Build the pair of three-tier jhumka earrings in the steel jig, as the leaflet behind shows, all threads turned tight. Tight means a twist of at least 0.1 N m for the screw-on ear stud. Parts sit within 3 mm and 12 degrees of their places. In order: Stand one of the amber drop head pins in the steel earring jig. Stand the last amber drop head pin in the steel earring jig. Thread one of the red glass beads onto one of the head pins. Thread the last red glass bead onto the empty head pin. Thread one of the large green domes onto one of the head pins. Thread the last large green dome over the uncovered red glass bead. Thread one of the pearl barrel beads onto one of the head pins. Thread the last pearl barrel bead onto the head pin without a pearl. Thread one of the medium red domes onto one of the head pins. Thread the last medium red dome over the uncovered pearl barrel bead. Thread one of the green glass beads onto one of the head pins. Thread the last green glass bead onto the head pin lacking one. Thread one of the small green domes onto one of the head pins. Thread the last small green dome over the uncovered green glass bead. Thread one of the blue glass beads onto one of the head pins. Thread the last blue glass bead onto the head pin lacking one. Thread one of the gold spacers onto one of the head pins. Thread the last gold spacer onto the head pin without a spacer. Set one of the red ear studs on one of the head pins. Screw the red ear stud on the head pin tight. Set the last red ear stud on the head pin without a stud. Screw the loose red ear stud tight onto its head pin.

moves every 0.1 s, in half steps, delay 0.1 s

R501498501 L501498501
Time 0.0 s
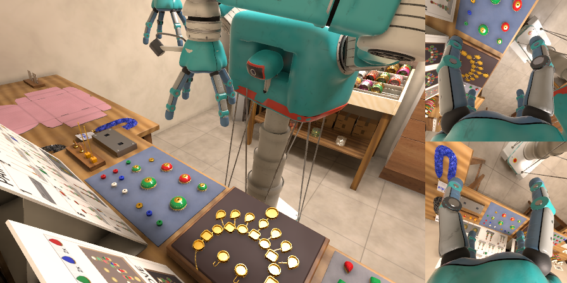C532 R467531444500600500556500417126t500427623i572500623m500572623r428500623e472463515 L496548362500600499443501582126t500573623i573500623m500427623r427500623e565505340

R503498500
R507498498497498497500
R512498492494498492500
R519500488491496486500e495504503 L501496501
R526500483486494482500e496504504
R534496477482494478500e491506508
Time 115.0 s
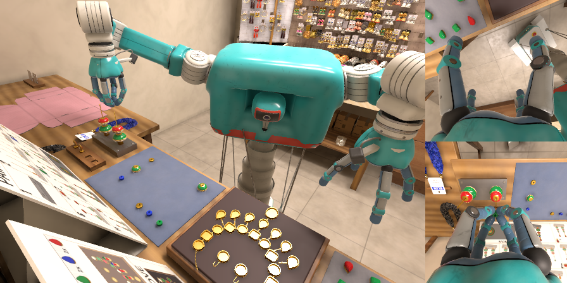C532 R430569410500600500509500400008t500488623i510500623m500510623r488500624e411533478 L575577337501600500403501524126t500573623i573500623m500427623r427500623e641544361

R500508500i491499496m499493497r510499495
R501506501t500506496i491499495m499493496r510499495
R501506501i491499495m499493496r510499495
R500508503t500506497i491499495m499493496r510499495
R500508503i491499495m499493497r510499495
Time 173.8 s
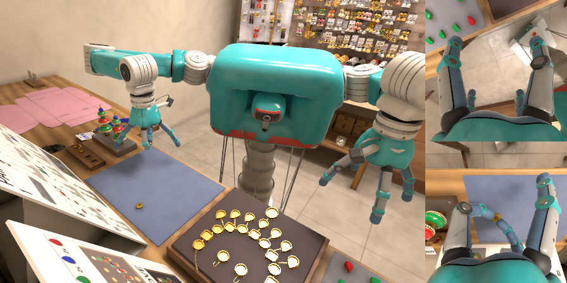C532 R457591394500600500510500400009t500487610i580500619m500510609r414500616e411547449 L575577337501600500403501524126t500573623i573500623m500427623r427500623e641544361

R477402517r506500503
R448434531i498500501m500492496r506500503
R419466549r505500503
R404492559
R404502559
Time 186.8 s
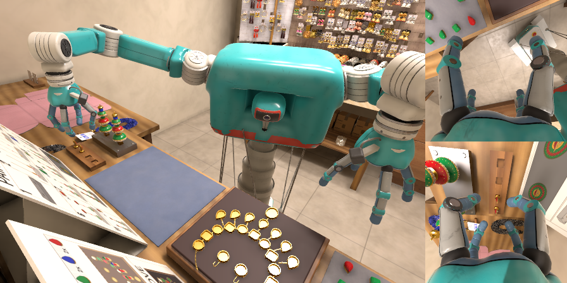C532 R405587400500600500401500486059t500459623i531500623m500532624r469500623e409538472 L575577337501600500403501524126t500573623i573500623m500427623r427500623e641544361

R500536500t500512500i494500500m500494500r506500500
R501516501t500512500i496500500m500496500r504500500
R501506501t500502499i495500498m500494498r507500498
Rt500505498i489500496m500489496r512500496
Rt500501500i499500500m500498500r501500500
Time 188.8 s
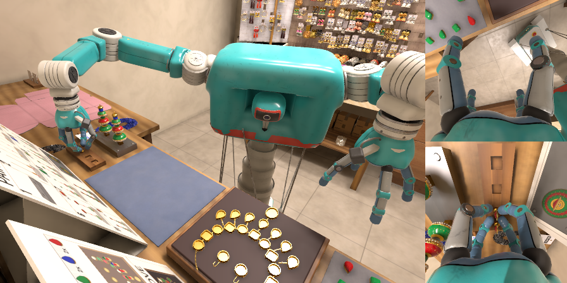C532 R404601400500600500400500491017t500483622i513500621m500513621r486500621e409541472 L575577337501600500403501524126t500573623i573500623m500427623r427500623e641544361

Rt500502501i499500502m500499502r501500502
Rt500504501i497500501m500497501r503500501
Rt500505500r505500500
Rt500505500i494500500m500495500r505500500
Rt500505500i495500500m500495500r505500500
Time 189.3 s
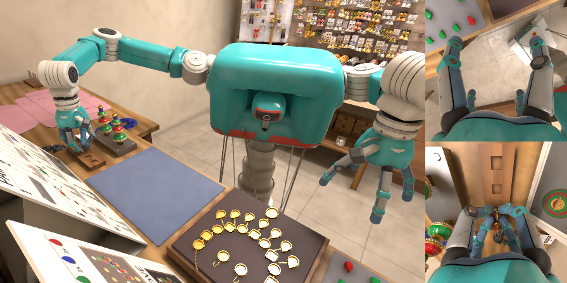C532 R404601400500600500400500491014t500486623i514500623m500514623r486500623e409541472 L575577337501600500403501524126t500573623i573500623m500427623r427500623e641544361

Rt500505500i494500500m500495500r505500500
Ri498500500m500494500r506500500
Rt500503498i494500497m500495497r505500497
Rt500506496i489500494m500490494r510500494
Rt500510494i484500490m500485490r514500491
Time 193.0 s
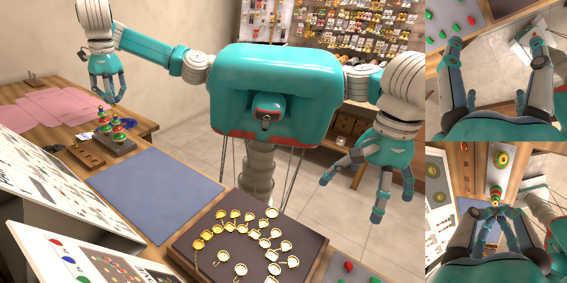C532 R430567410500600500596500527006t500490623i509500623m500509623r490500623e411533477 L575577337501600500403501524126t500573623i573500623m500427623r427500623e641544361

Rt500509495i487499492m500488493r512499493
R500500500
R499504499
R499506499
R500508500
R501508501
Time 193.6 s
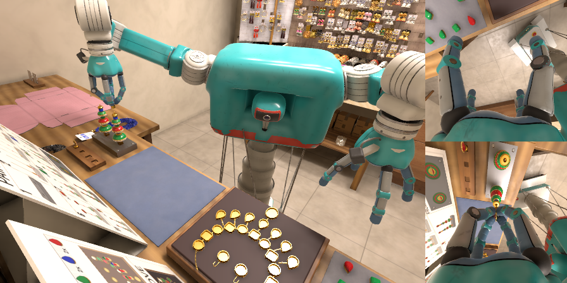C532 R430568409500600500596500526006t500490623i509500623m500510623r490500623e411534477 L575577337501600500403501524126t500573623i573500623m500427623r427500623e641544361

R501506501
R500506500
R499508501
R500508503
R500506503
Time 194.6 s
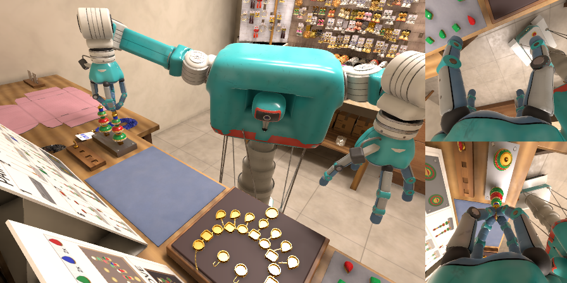C532 R430572410500600500596500526006t500490623i509500623m500510623r490500623e411534478 L575577337501600500403501524126t500573623i573500623m500427623r427500623e641544361

hold
hold
hold
R501498501500542500500
R501498501500584500500
R501498501500602500500
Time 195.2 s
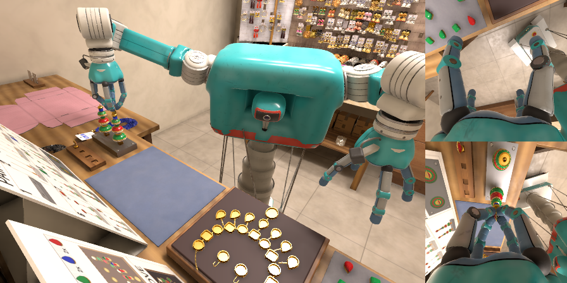C532 R430572409500600500599500515006t500490623i509500623m500510623r490500623e411534478 L575577337501600500403501524126t500573623i573500623m500427623r427500623e641544361

R501498501501604499500
R500498500501602499500
R499498501500602500500
R500496503500604500500
R500496503499604499500
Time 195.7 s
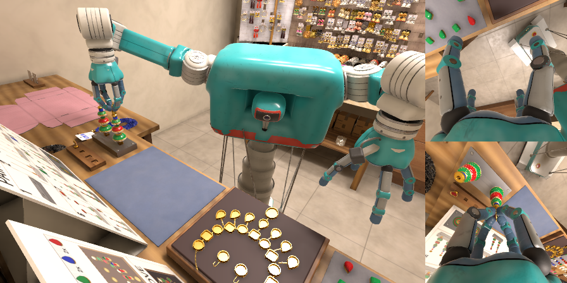C532 R430572409500600500569500428006t500490623i509500623m500510623r490500623e411534478 L575577337501600500403501524126t500573623i573500623m500427623r427500623e641544361

R500498500499602499500
R501498501500602500500
R501498501501604499500
R499496501500604497500
R499496501499602499500
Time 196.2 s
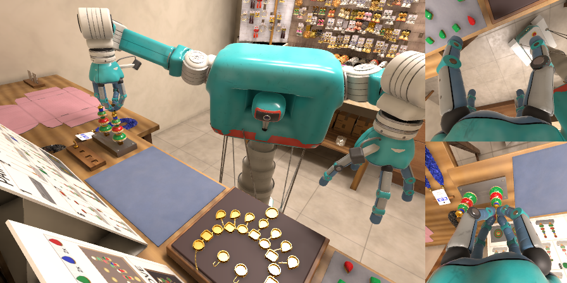C532 R430572409500600500480500402006t500490623i509500623m500510623r490500623e411534478 L575577337501600500403501524126t500573623i573500623m500427623r427500623e641544361

R500498503500604500500
R501498501500604500500
R501498501500604500500
R501496501499602499500
R500496503499602499500
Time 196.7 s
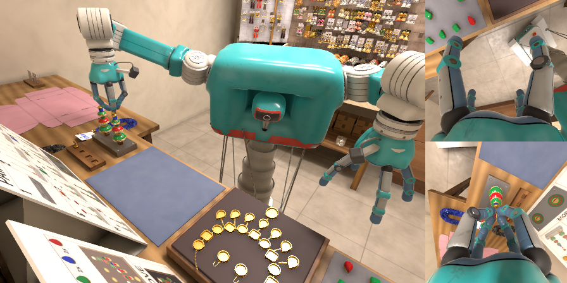C532 R430572409500600500408500461006t500490623i509500623m500510623r490500623e411534478 L575577337501600500403501524126t500573623i573500623m500427623r427500623e641544361

R500498503500604500500
R501498501501604499500
R500496500499604499500
R499496501499596499500
R500496503500560500500
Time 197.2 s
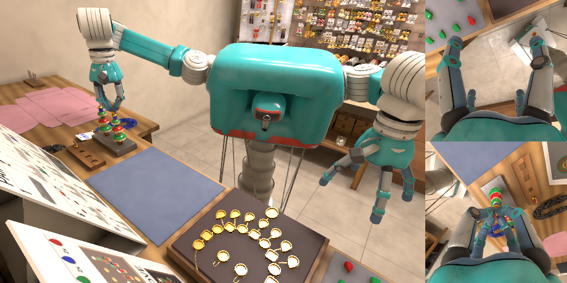C532 R430572409500600500415500553006t500490623i509500623m500510623r490500623e411534478 L575577337501600500403501524126t500573623i573500623m500427623r427500623e641544361

R501498501500522500500
hold
hold
R500496503500504500500t500507496i490499495m500491495r509499495
R500496503500506500500t500502499i497500499m500497499r503500499
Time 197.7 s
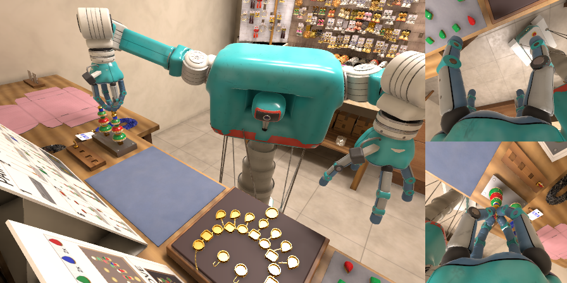C532 R430572409500600500432500574006t500490623i509500623m500510623r490500623e411534478 L575577337501600500403501524126t500573623i573500623m500427623r427500623e641544361

R500498503500500500500t500499500i501500500m500501500r499500500
R501498501500494500500t500498500i502500500m500502500r498500500
R501498501500490500500t500497500i503500500m500503500r497500500
R501498501500482500500t500496500i504500500m500504500r496500500
R500498503500448500500t500490500i510500500m500509500r490500500
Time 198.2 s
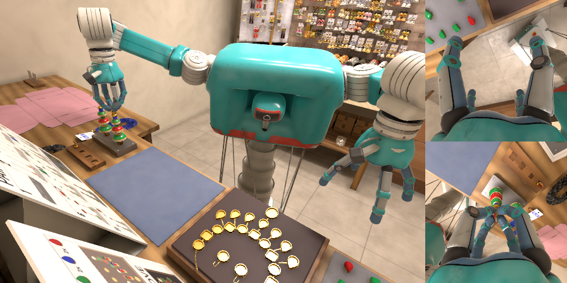C532 R430572409500600500431500572011t500488623i512500623m500512623r488500623e411534478 L575577337501600500403501524126t500573623i573500623m500427623r427500623e641544361

R500496503500414500500t500492500
R500496503499400501500m500507500
R501498501499396501500e503494500
R500498500500396503500
R500496500499396501500
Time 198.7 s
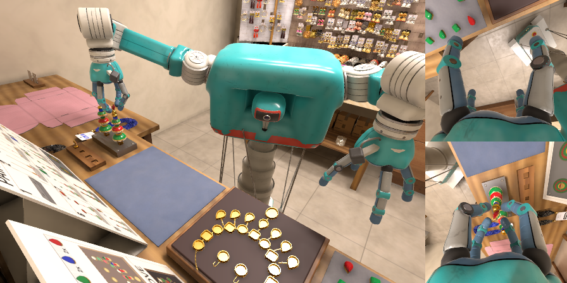C532 R430572410500600500400500507029t500479623i521500623m500521623r479500623e411533478 L575577337501600500403501524126t500573623i573500623m500427623r427500623e641544361

R500498503500398500500
R500498503500398500500
R501498501501396501500
R501496501500396503500
R500496500499396501500
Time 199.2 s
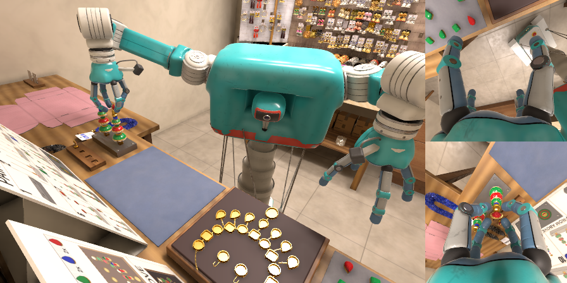C532 R430572409500600500438500422030t500479623i522500623m500522623r478500623e411533478 L575577337501600500403501524126t500573623i573500623m500427623r427500623e641544361

R500498503500396500500
R500498503500396500500
R500498500500398500500
R500498500500398503500
R501498501500396503500
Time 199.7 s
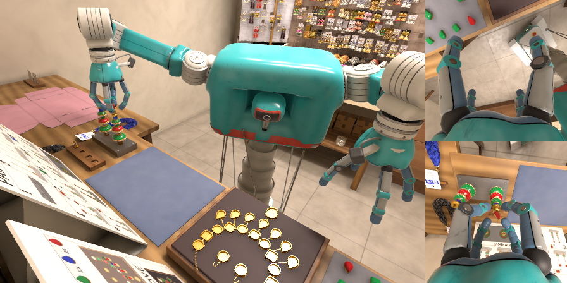C532 R430572409500600500529500404030t500479623i522500623m500522623r478500623e411534478 L575577337501600500403501524126t500573623i573500623m500427623r427500623e641544361

R500496503500396500500
R500496503500396500500
R500498503499396501500
R501498501499396501500
R501498501500398503500
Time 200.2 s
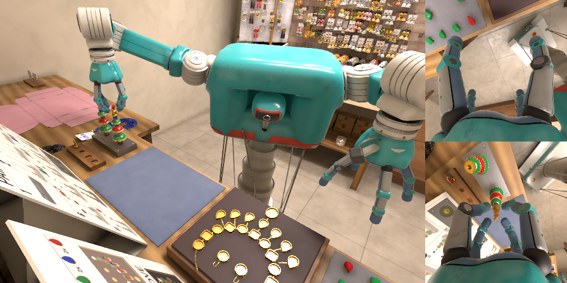C532 R430572409500600500596500470030t500479623i522500623m500522623r478500623e411534478 L575577337501600500403501524126t500573623i573500623m500427623r427500623e641544361

R499498501501398501500e500498500
R499496501500396500500
R501496501499402501500
R501498501499440501500
R501498501500478500500
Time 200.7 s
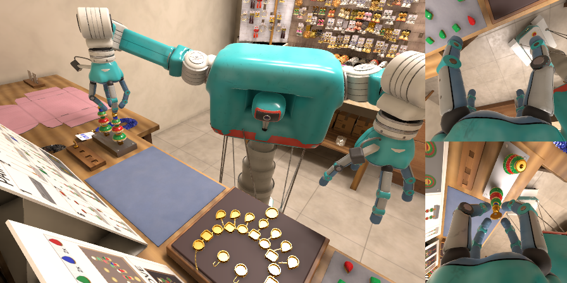C532 R430572409500600500580500560030t500479623i522500623m500522623r478500623e411534478 L575577337501600500403501524126t500573623i573500623m500427623r427500623e641544361

hold
hold
R500498503500496500500t500504500i495500500m500496500r504500500
R499498501500494500500t500505500i494500500m500495500r505500500
R499496501500494500500m500495500
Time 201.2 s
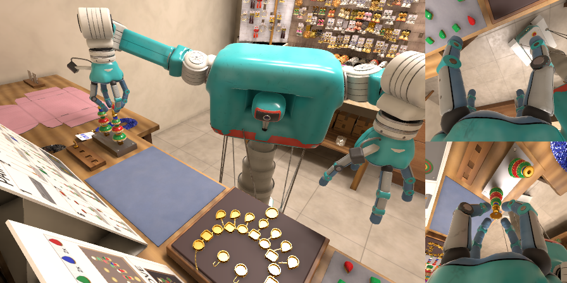C532 R430572409500600500572500569029t500479623i521500623m500521623r479500623e411534478 L575577337501600500403501524126t500573623i573500623m500427623r427500623e641544361

Rt500505500i494500500m500495500r505500500
R501498501500504500500t500505500i494500500m500495500r505500500
R501498501500510500500t500505500i494500500m500495500r505500500
R501498501500512500500t500505500i494500499m500495500r505500500
R500498503500520500500t500505500i494500499m500495500r505500500
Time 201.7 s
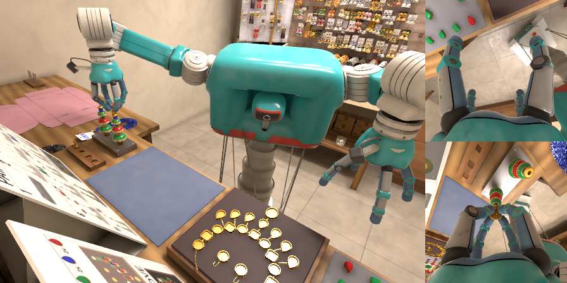C532 R430572409500600500573500568013t500487623i513500624m500514623r486500623e411534478 L575577337501600500403501524126t500573623i573500623m500427623r427500623e641544361

R500496503500552500500t500505500i494500500m500494500r505500500
R501496501500584500500t500501500i498500499m500498499r502500499
R500498500499600499500t500505496i490500494m500491494r510500494
R500498500499604499500t500510493i483500488m500484489r517500489
R500498503500604500500t500513491i479500486m500480487r521500487
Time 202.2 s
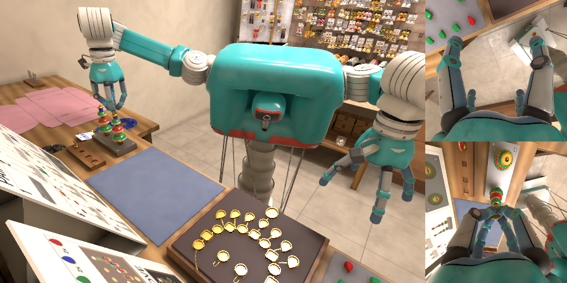C532 R430572409500600500598500519007t500490624i510500624m500511624r488500624e411534478 L575577337501600500403501524126t500573623i573500623m500427623r427500623e641544361

R501496501500602500500i480500487m500481489
R501496501501604499500t500512493i481500488m500482489r519500488
R500496503500604497500
R500496503499604499500
R500496503500604500500
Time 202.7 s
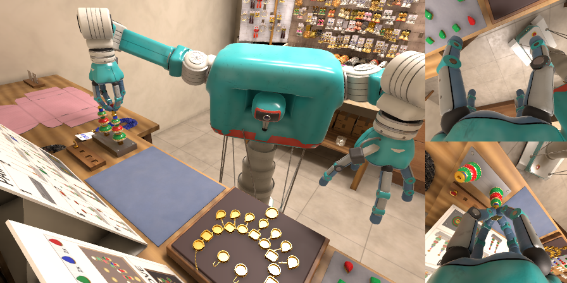C532 R430572409500600500571500430005t500492622i509500623m500510623r489500623e411534478 L575577337501600500403501524126t500573623i573500623m500427623r427500623e641544361

R501496501500604500500
R500496500500604500500
R501496501499604499500
R500496503499604499500
R500498503500604497500
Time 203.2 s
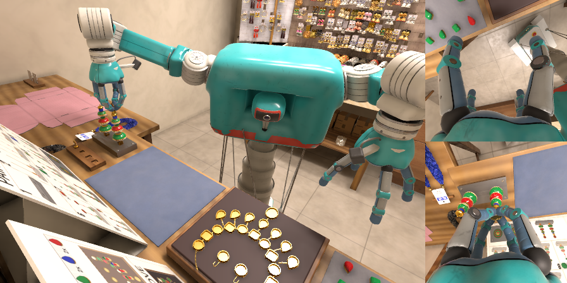C532 R430572409500600500481500402005t500492622i509500623m500510623r489500623e411534478 L575577337501600500403501524126t500573623i573500623m500427623r427500623e641544361

R500498500501604499500
R500498500500604500500
R501496501500602500500
R500496503499604499500e503492505
R500498503499604499500
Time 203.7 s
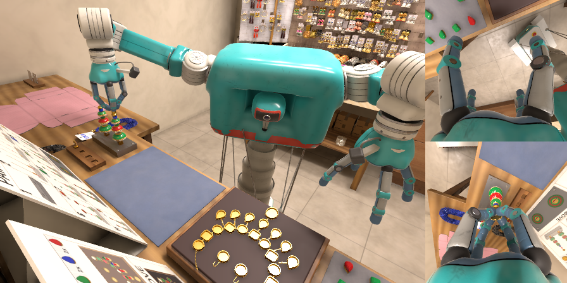C532 R430572409500600500409500460005t500492622i509500623m500510622r490500623e411534478 L575577337501600500403501524126t500573623i573500623m500427623r427500623e641544361

R500496503500604500500
R501496501501602499500
R500498500499604499500
R501498501499598499500
R500496503500562500500
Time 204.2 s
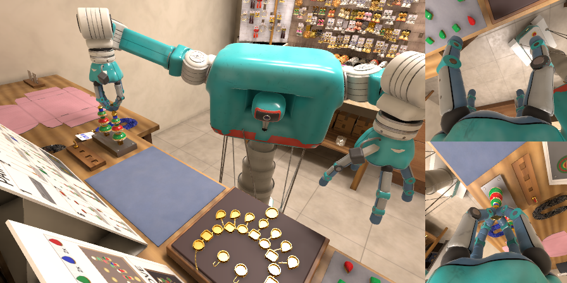C532 R430572409500600500415500553004t500492622i509500623m500510622r490500623e411533478 L575577337501600500403501524126t500573623i573500623m500427623r427500623e641544361

hold
hold
hold
R501498501500504500500t500509495i485500491m500487492r514500492
R501498501500506500500t500503499i495500498m500495498r505500498
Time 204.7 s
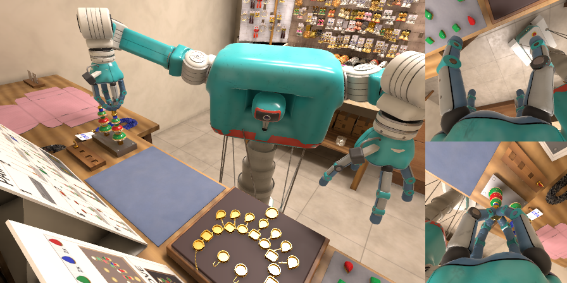C532 R430572409500600500432500574005t500492622i509500623m500510622r490500623e411533478 L575577337501600500403501524126t500573623i573500623m500427623r427500623e641544361

R501498501500502500500t500499500i501500500m500501500r499500500
R500498503500494500500t500498500i502500500m500502500r498500500
R500498503500488500500t500497499i503500499m500503499r497500499
R501496501500480500500t500496499i504500499m500504499r496500499
R501496501500450500500t500490500i512500500m500510500r490500500
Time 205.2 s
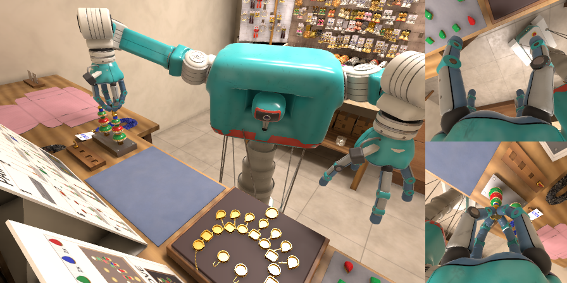C532 R430572410500600500431500572010t500489623i511500623m500512623r487500623e411533478 L575577337501600500403501524126t500573623i573500623m500427623r427500623e641544361

R500498500500416500500i510500501m500509501r492500501
R499498501499400501500t500493501
R500498503499398501500i503500500
R500498503500396500500m500501500
R501496501500396500500
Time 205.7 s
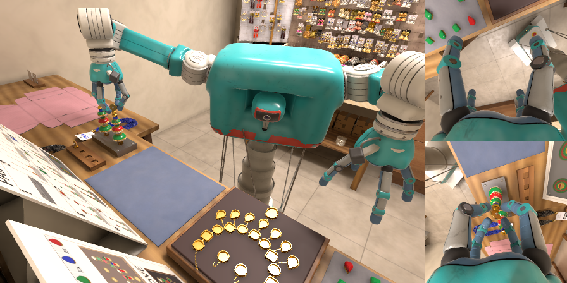C532 R430572409500600500400500508029t500479623i521500623m500521623r479500623e411533478 L575577337501600500403501524126t500573623i573500623m500427623r427500623e641544361

R501498501499396501500
R501498501500396503500
R499496501500396503500
R499498501500396500500
R500498503500396500500
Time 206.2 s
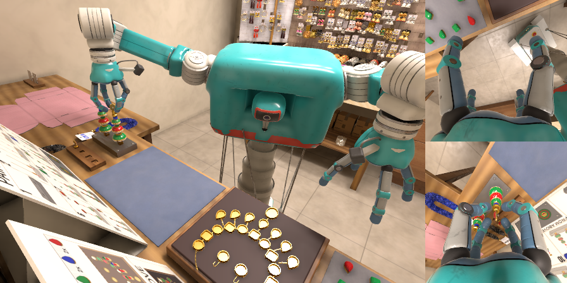C532 R430572409500600500438499422030t500479623i522500623m500522623r478500623e411534478 L575577337501600500403501524126t500573623i573500623m500427623r427500623e641544361

R501496501500396500500e501494501
R501496501500396503500
R501498501499396501500
R500500503500396500500
R499498501501398501500
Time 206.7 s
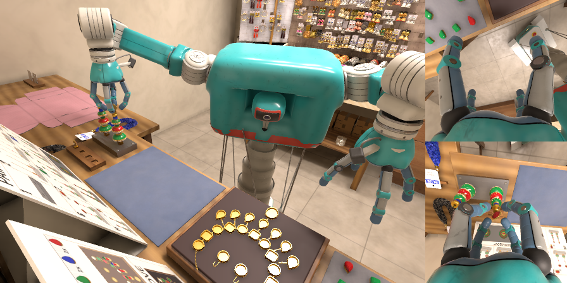C532 R430572409500600500530500404030t500479623i522500623m500522623r478500623e411533478 L575577337501600500403501524126t500573623i573500623m500427623r427500623e641544361

R500496500500396503500
R501496501499396501500
R500498503500396500500
R500498503500396500500
R500498500499396501500
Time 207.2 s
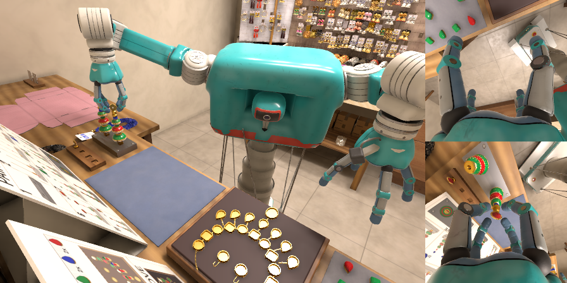C532 R430572410500600500595500470030t500479623i522500623m500522623r478500623e411534478 L575577337501600500403501524126t500573623i573500623m500427623r427500623e641544361

R501496501499396501500
R501496501501396501500
R501498501501404501500
R499498501499440501500
hold
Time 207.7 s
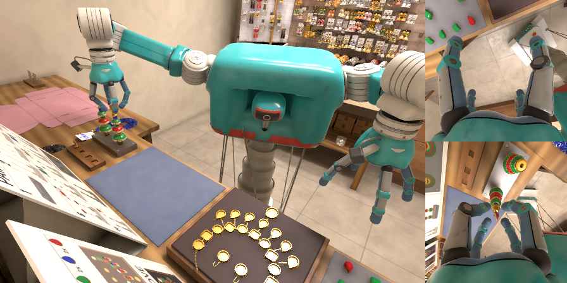C532 R430572409500600500580500561030t500479623i522500623m500522623r478500623e411534477 L575577337501600500403501524126t500573623i573500623m500427623r427500623e641544361

R500496503500496500500
R501498501
hold
Rt500504500i496500500m500496500r504500500
R500498503500498500500t500505500m500495500r505500500
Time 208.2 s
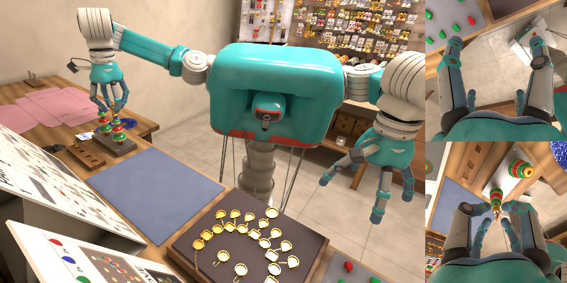C532 R430572409500600500573500568030t500479623i522500623m500522623r478500623e411534478 L575577337501600500403501524126t500573623i573500623m500427623r427500623e641544361

R500498503500494500500t500505500i495500500r505500500
R501496501500494500500t500505500i495500500m500495500r506500500
R501496501t500505500i495500500m500495500r506500500
R500498500500504500500t500505500i495500500m500495500r506500500
R499498501500508500500t500505500i495500500m500495500r506500500
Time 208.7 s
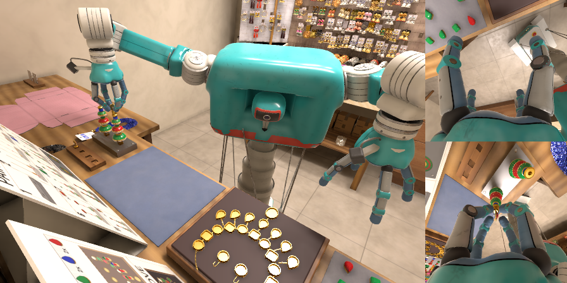C532 R430572409500600500571500571016t500486623i516500623m500516623r485500624e411534478 L575577337501600500403501524126t500573623i573500623m500427623r427500623e641544361

R500498503500512500500t500505500i495500500m500495500r506500500
R500496503500520500500t500505500i495500500m500495500r506500500
R501498501500552500500t500500499m500500499r502500499
R500498500499584499500t500506497i492500496m500491495r509500495
R500498500499600499500t500511493i485500490m500483490r516500489
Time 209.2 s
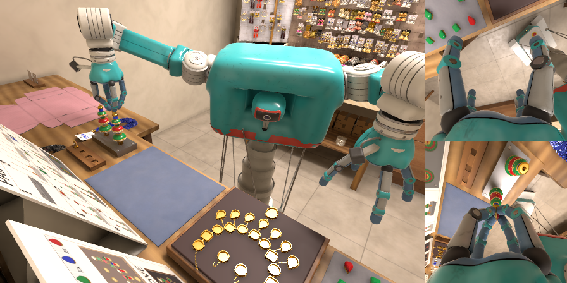C532 R430572409500600500585500553009t500490624i511500624m500512624r490500625e411534478 L575577337501600500403501524126t500573623i573500623m500427623r427500623e641544361

R500498503500604500500t500515491i480500487m500479487r521500486
R500496503500604500500
R501496501500604500500t500513492i482500488
R501496501500604497500
R501496501500604497500
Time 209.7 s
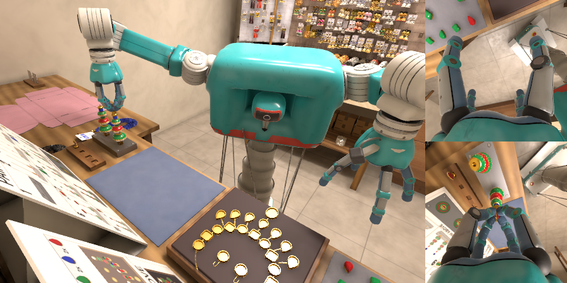C532 R430572409500600500592500461006t500491623i509500623m500511623r492500623e411534478 L575577337501600500403501524126t500573623i573500623m500427623r427500623e641544361

R500496503500604500500
R501496501500604500500
R501496501500604500500
R499496501500604497500
R499496501499602499500
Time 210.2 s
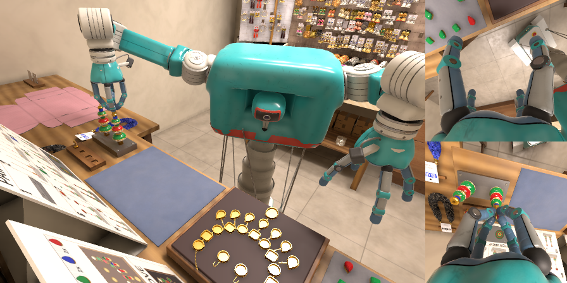C532 R430572409499600500520500402006t500491623i509500623m500511623r492500623e411534478 L575577337501600500403501524126t500573623i573500623m500427623r427500623e641544361

R500496503500604500500
R501498501500604500500
R501498501499604499500
R501496501499604499500e503494503
R500496503500604497500
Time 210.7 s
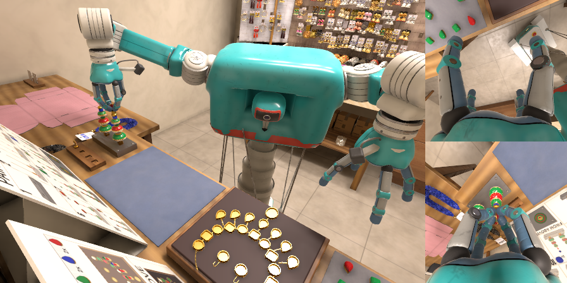C532 R430572409500600500431500428006t500491623i509500623m500511623r492500623e411534478 L575577337501600500403501524126t500573623i573500623m500427623r427500623e641544361

R501496501499604499500
R500498500500604500500
R500498500500604500500
R501496501500604500500
R500496503499604499500
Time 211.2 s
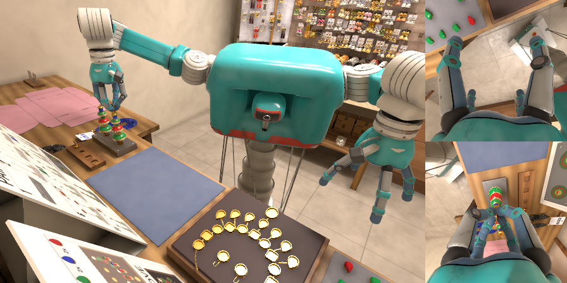C532 R430572409500600500401500517006t500491623i509500623m500511623r492500623e411534478 L575577337501600500403501524126t500573623i573500623m500427623r427500623e641544361

R500498503499596499500
R500498503500560500500
R501496501500522500500
hold
hold
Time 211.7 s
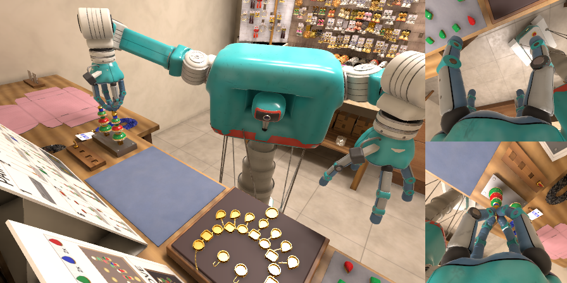C532 R430572409500600500432500574006t500491623i509500623m500511623r492500623e411533478 L575577337501600500403501524126t500573623i573500623m500427623r427500623e641544361

R500498503500502500500t500510495i486500492m500485492r515500492
R499498501500506500500t500503499i495500498m500495498r505500498
R500498500500502500500t500499500i501500500m500501500r499500500
R501498501500494500500t500498500i502500500m500502500r498500500
R501498501500488500500t500497499i503500499m500503499r497500499
